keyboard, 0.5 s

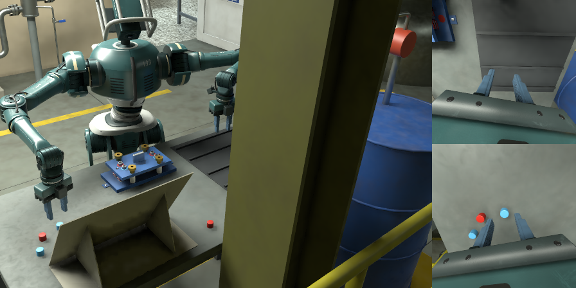R -461 975 1193, 0 100 0, 58 0 81, 45. L 78 874 1639, 0 100 1, 89 0 46, 41. Base. Camera 1041, 3 50 87, 100 -6 0

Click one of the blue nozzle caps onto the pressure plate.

R> d4 f34 s3 x6
